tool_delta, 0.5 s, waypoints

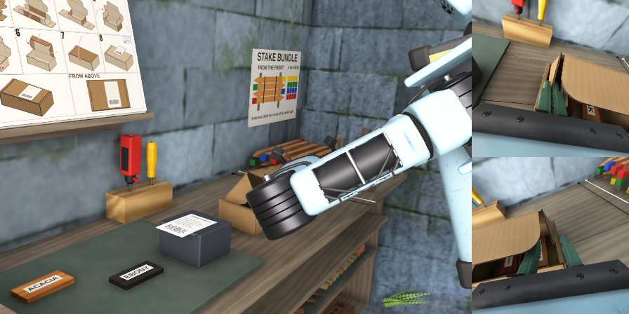R 197 362 1287, -65 46 61, 69 3 72, 38. L 65 367 1155, -68 46 58, 63 -5 78, 2. Base. Camera 466, 1 23 97, 100 -6 0

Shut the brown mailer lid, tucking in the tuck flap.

R524537467512478473500 L500500500500501500499 B500500500
